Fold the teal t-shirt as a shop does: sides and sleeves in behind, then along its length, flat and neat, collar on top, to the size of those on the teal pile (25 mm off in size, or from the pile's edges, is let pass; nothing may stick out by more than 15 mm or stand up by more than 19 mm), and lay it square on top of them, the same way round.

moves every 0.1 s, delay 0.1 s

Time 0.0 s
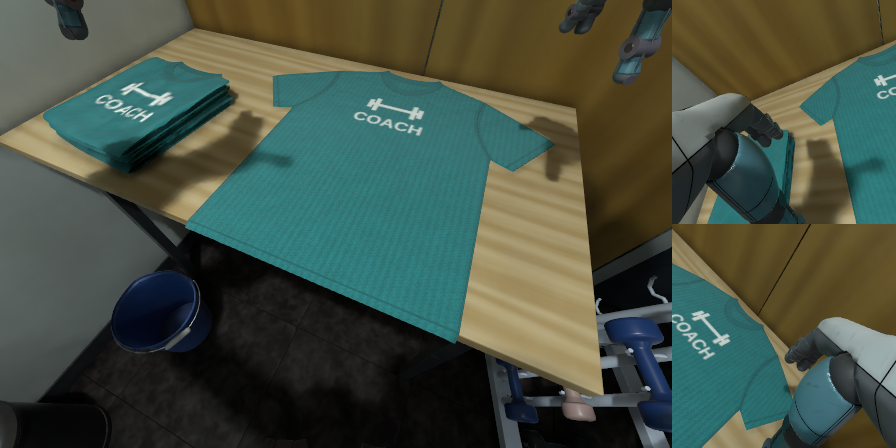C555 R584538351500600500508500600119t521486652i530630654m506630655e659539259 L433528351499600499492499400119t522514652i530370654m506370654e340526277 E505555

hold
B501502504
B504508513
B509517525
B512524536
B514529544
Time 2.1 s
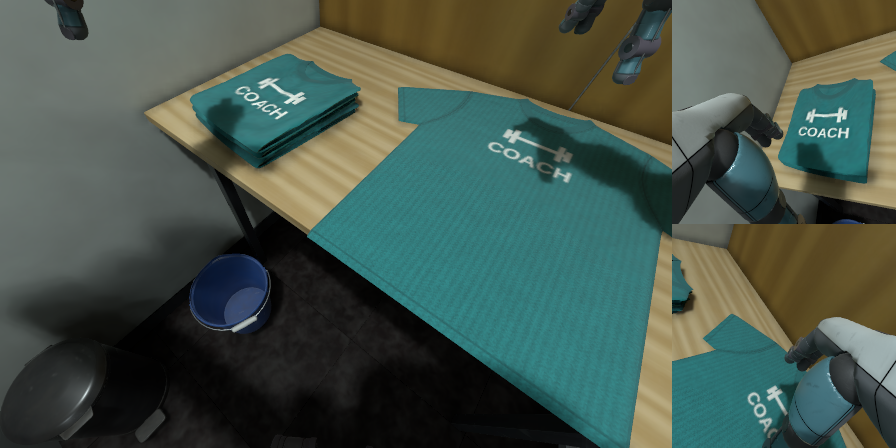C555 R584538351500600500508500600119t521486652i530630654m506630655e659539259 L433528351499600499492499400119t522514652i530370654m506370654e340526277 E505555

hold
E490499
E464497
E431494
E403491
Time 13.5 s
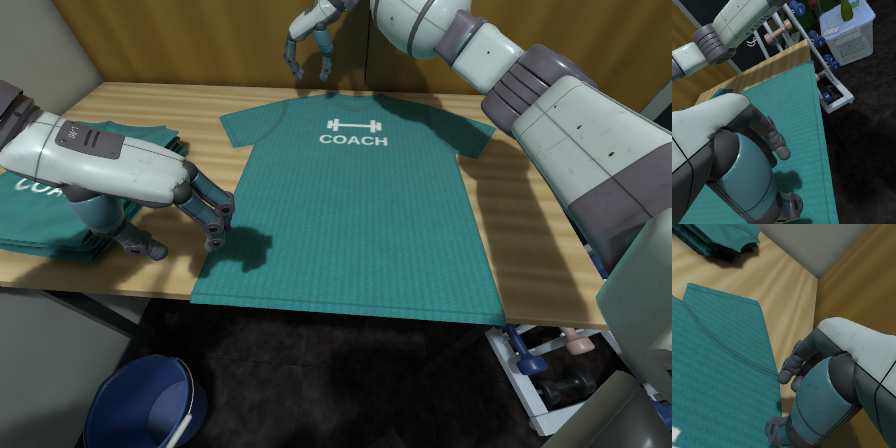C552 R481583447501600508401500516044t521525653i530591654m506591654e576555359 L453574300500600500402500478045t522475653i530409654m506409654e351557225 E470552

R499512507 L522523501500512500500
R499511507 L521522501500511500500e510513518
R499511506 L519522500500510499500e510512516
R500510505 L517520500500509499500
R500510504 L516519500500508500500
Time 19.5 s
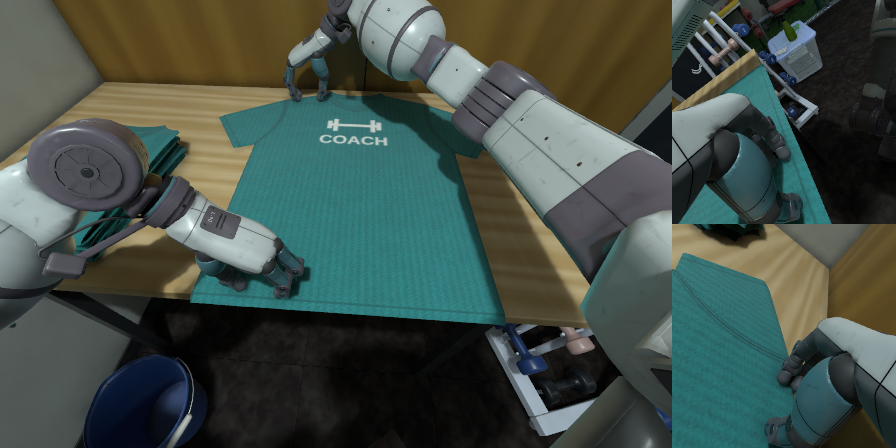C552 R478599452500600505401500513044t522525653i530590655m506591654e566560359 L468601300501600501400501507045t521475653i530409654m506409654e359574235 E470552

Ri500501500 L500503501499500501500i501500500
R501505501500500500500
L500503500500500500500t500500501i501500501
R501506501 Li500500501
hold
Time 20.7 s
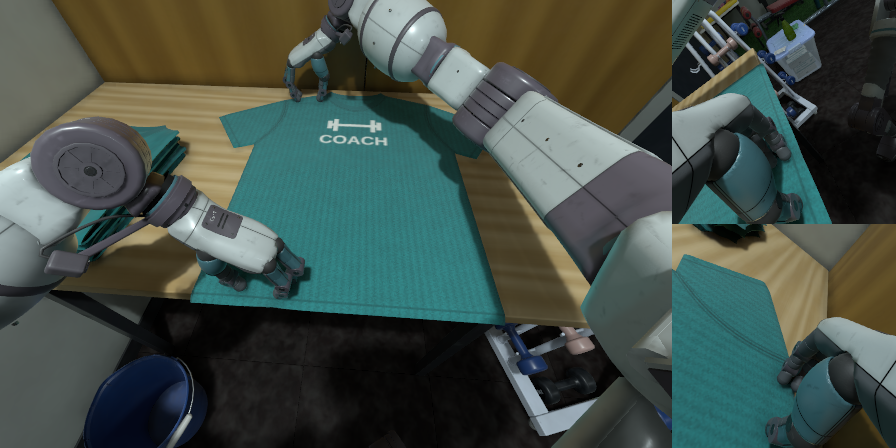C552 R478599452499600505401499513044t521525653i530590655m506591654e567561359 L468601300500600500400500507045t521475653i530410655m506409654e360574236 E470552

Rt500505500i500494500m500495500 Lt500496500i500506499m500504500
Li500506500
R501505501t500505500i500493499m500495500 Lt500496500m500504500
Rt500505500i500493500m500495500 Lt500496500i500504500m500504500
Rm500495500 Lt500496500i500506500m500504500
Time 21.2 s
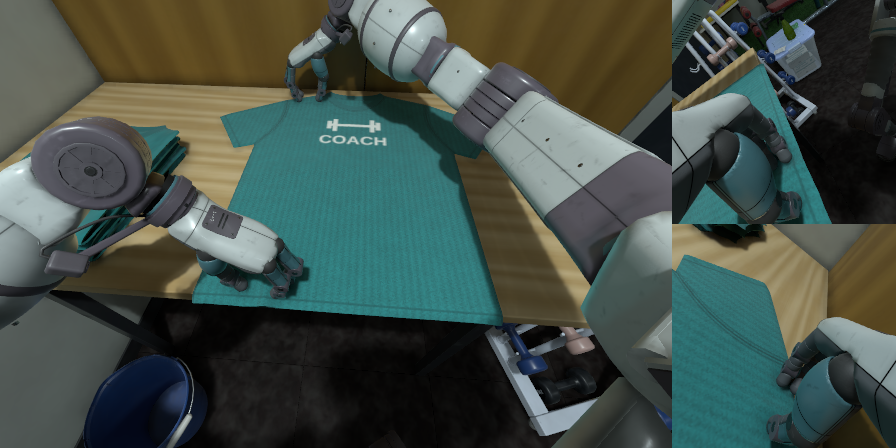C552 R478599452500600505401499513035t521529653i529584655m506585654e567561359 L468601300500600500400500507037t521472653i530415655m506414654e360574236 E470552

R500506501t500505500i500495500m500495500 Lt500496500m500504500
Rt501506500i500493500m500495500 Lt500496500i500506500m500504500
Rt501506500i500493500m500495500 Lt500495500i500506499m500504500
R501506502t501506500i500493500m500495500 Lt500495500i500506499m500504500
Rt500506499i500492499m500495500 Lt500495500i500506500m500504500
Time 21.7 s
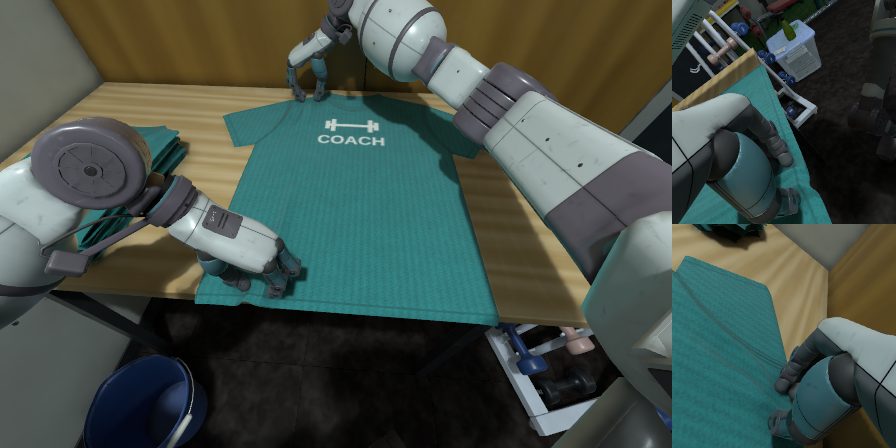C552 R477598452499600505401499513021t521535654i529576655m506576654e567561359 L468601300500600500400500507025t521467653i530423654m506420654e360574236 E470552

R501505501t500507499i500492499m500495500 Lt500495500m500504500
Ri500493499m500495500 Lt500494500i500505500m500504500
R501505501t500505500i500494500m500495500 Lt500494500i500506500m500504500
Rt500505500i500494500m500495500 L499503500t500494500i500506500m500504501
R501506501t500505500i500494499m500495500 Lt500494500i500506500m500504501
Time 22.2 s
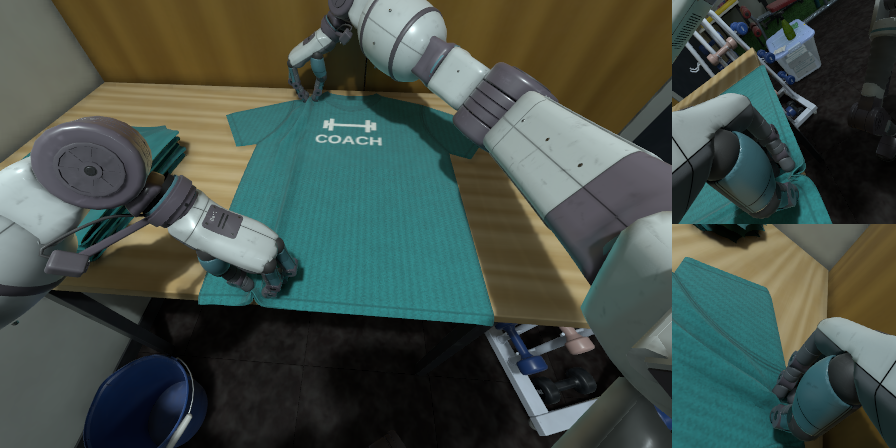C552 R478598452500600505401499513006t521541653i529566655m506569655e567561359 L468601300500600500400500507012t521461654i530430655m506426654e360574236 E470552

Rt500506500m500495500 Lt501494500i500507500m500505500
Rt500502500m500495500 L500504501t501493499i500507499m500506499
R500505502t501509498i500494498m500498499 Lt501493499i500506498m500506499
Rt502522493i499485494m500494496 L499504501t500497499i500504499m500505500
R500506501t504533487i499478490m501491494 Lm500505500
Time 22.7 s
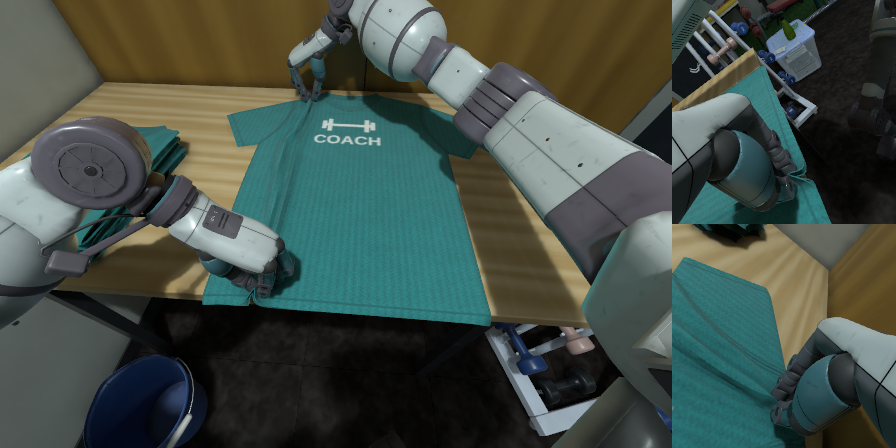C552 R478598452500600505401499513000t521543654i530563655m506564655e567561359 L468601300500600500400500507001t521456654i530435655m506434655e360574236 E470552

Rt505536485i499476489m501489494 Li500503499m500506499
R501505501 L499503501t502485496i499510496m500504497
Lt503472491i499517493m500507496
Lt505463485i498522489m501510494
L499504501
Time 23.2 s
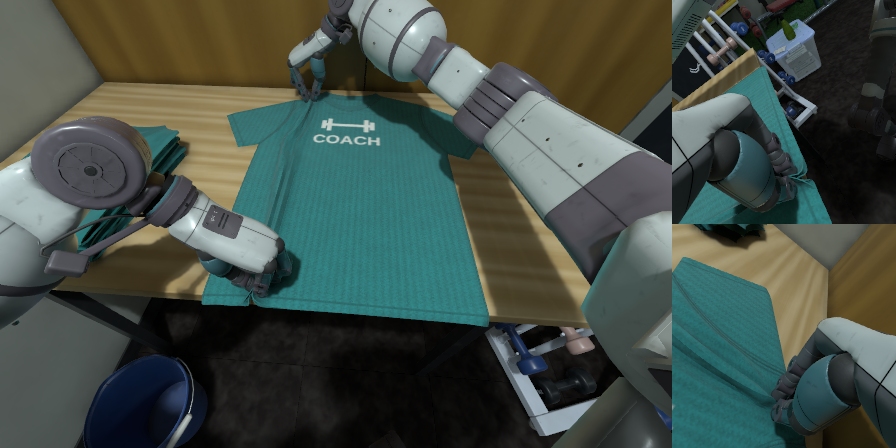C552 R478598452500600505401499513000t521544654i529563655m506564654e567561359 L468601300500600500400500507000t521456654i532439654m506437654e360574236 E470552

R500506501 Lt505464485i496522490
hold
R500505501
L499503501m500509495
hold
hold
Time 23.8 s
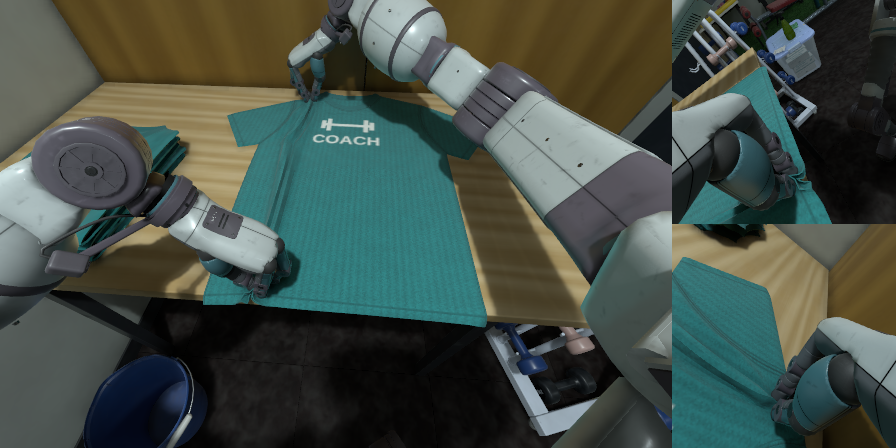C552 R478599452500600505401499513000t521544654i529563655m506564654e567561359 L468601300500600500400500507000t520455654i531438655m506438654e360574236 E470552

R502502501 L500500501t506464485
R503498501 L501496500
R504492501 L503491500
R505487500 L504487499
R506484499 L506485499
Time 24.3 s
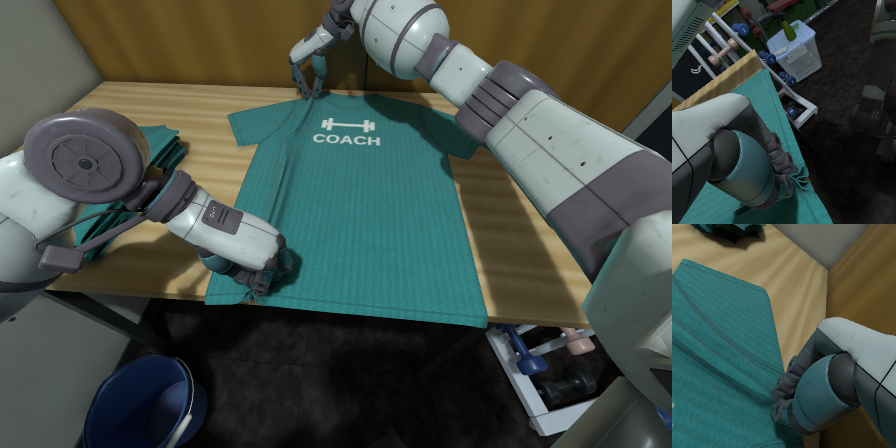C552 R479595452500600505401499513000t521544654i529563655m506564654e568559359 L469597299500600500400500507000t519455654i531438655m506438653e360573237 E470552

R507483499 L507484499
R509483500 L508483499
R510484500 L509483499
R511484500 L511484499
R512484500 L512484499
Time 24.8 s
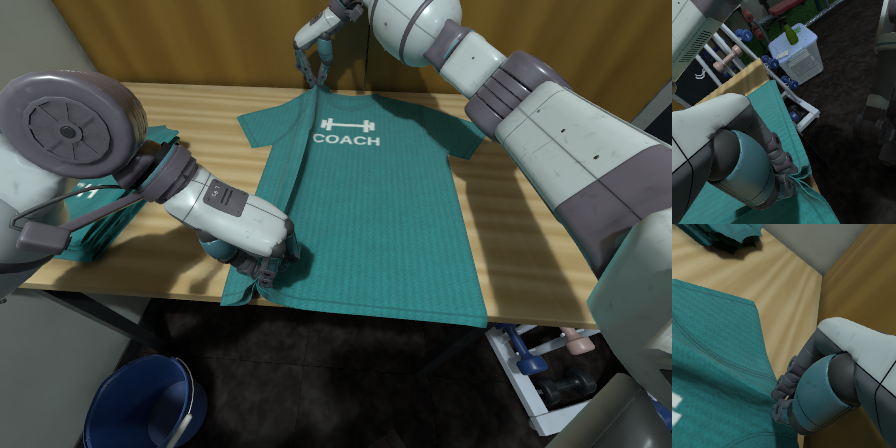C552 R484586451500600505401499513000t521544654i529563655m506564654e572556359 L474588299500600500400500507000t519455654i531438655m506439653e362569243 E470552

R513485500 L513485499e504490513
R513486500 L513487498
R512488500 L512488498
R511490500 L511490499
R510492500 L510492499
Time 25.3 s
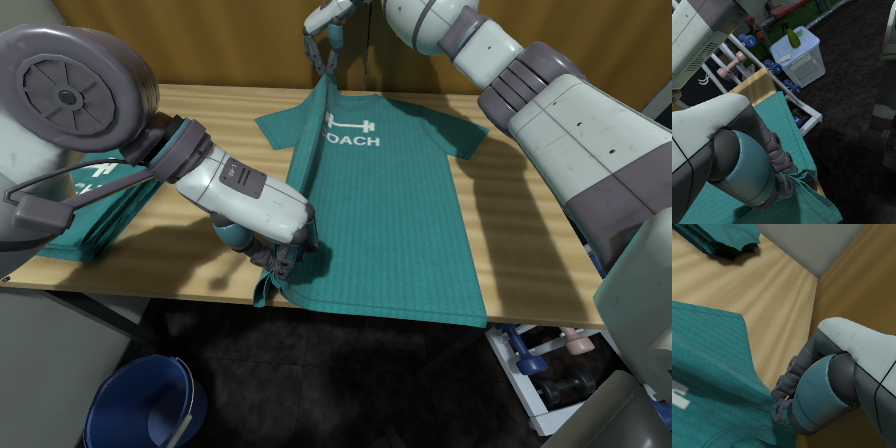C552 R491579451500600505401499513000t521544654i529563655m506564654e576554359 L480581299500600500400500507000t519455654i531438655m506439653e364565250 E470552

R508494500 L508494499
R504497500500500499500 L504496499
hold
hold
R500500500
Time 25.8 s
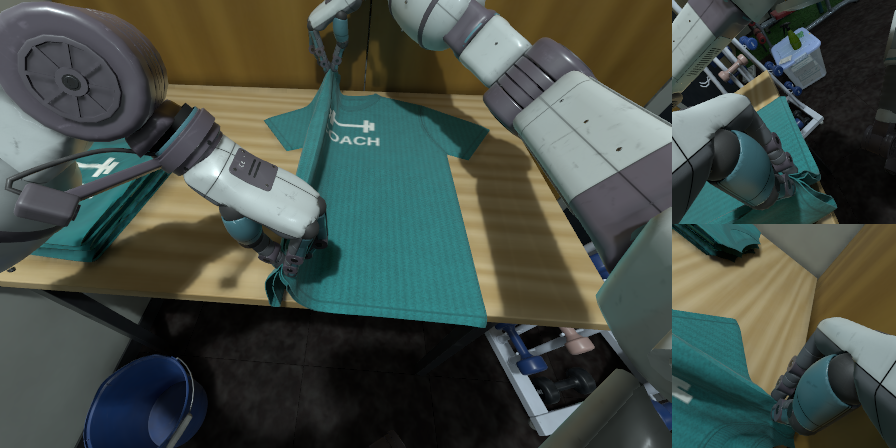C552 R493578451500600505401500513000t521544654i529563655m506564654e577553359 L483579298500600500400500507000t519455654i531438655m506439653e366564253 E470552

hold
hold
hold
hold
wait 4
R503496500 L504497500
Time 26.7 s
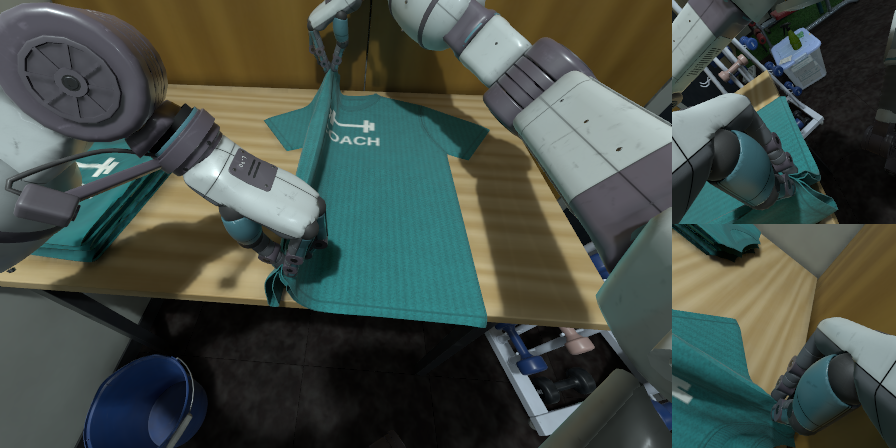C552 R493578451500600505401500513000t521544654i529563655m506564654e577553359 L483579298500600500400500507000t519455654i531438655m506439653e365564252 E470552

R507492499 L507493499
R510489499e508494499 L510489499
R512488499e509492499 L512487499
R513485500 L513486499
R515484500 L514484499
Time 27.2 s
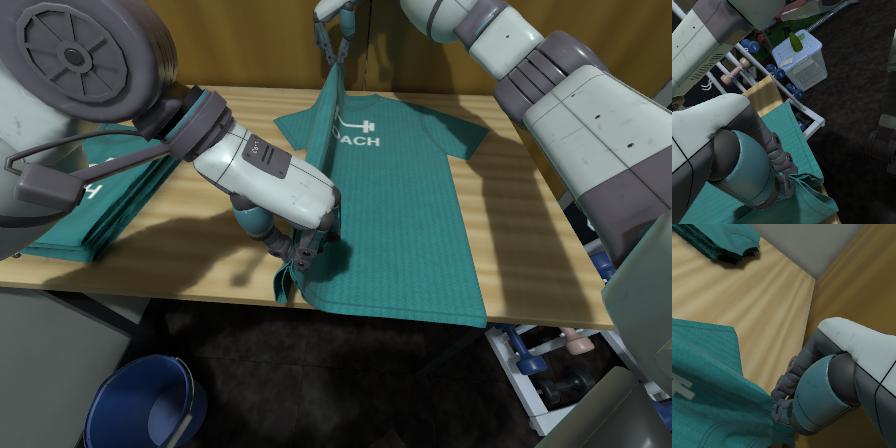C552 R498572451500600505401500513000t521544654i529563655m506564654e581550358 L488574298500600500400500507000t519455654i531438655m506439653e368561258 E470552

R516482499 L516483498
R518481499 L517481498
R518479499 L519480498
R519479499 L519479498
R519478499 L519479498e513482519
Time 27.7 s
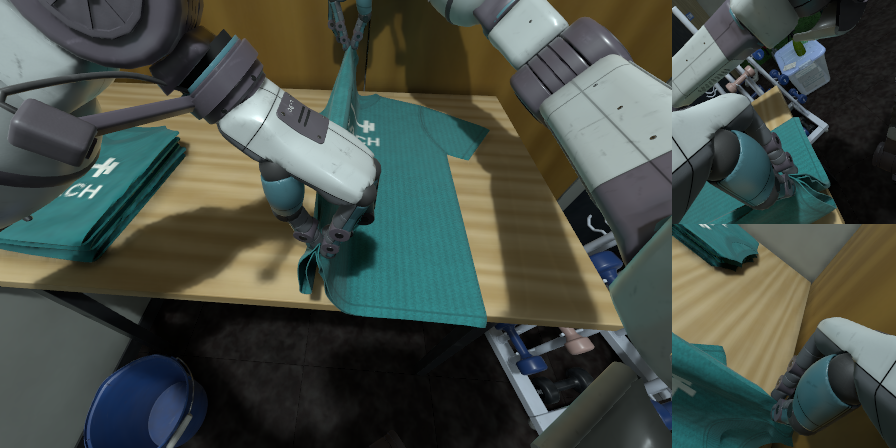C552 R508561450500600506401500513000t521544654i529563655m506564654e586546358 L498563297500600501400500507000t519455654i531438655m506439653e375553268 E470552

R520478498 L520479498e513481518
R520477498 L520478499e515482518
R520477499 L520478499e516483518
R520479499 L520479498e516483517
R519479499 L519479498499500499500e515482515
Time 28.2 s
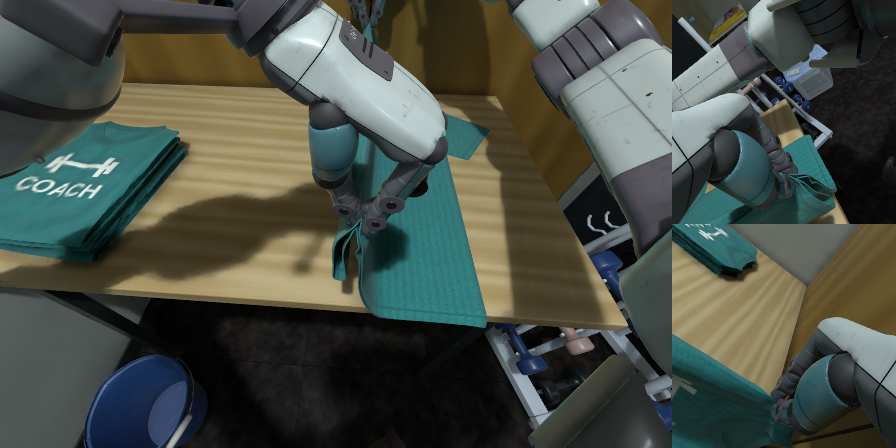C552 R519549449500600505401500512000t521544654i529563655m506564654e590540357 L509551297500600500400500507000t519455654i531438655m506439653e383543279 E470552

R518479499 L518480498
R518480499 L517481498
R517481499 L516482498
R515483499 L515483498
R513485499 L513485499
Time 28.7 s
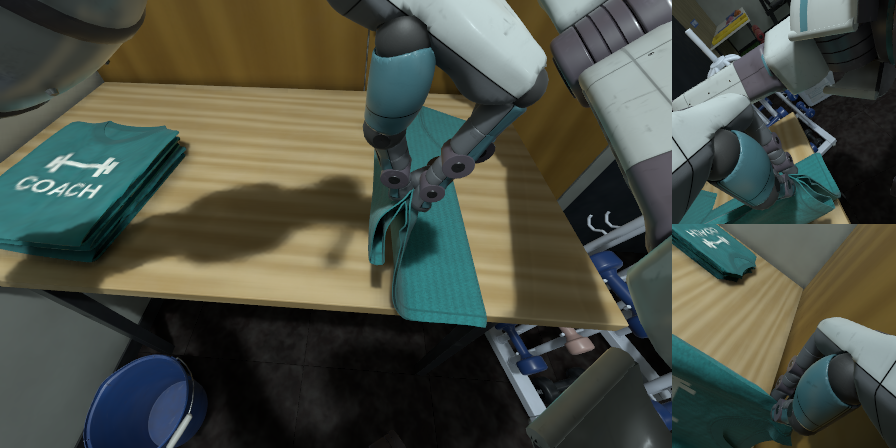C552 R528539449500600505401500513000t521544654i529563655m506564654e592536356 L517542296500600499400500507000t519455654i531438655m506439653e390536284 E470552

R512487499e504490499 L512487499
R510489500 L510490499
R508490500 L508492499
L504495500
R501499500 L501498500
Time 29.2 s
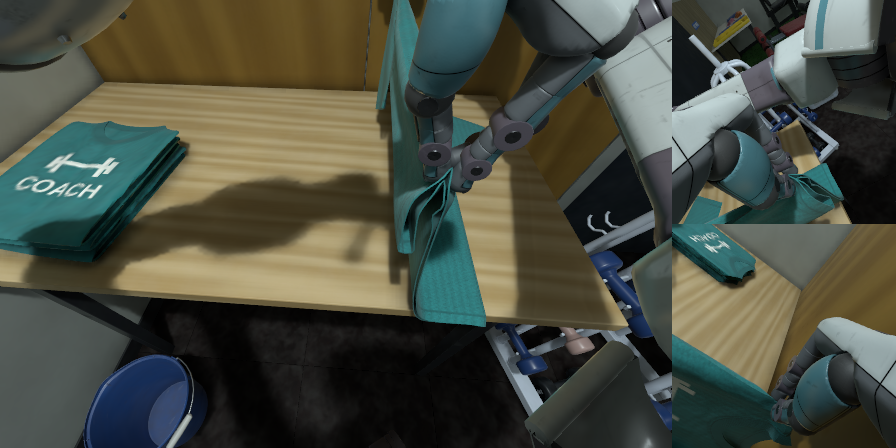C552 R533533448500600505401500513000t521544654i529563655m506564654e594532356 L523535295500600500400501507000t519455654i531438655m506439653e396530289 E470552

hold
hold
hold
hold
hold
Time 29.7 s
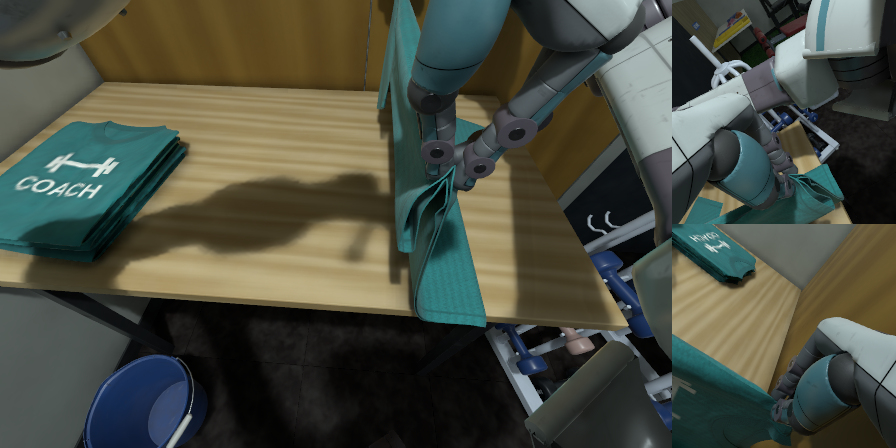C552 R533533448500600505401500513000t521544654i529563655m506564654e594532356 L523535295501600500400501507000t519455654i531438655m506439653e396530289 E470552

hold
hold
hold
hold
hold
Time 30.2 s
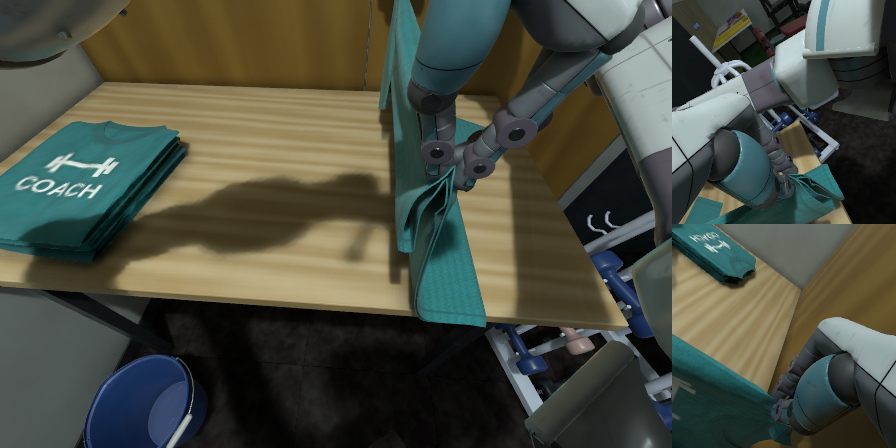C552 R533533448500600505401500513000t521544654i529563655m506564654e594532356 L523535295501600500400501507000t519455654i531438655m506439653e396530289 E470552

hold
hold
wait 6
R500504500 L500504500
R500509500 L500509500
R499513500 L499513500500501501500
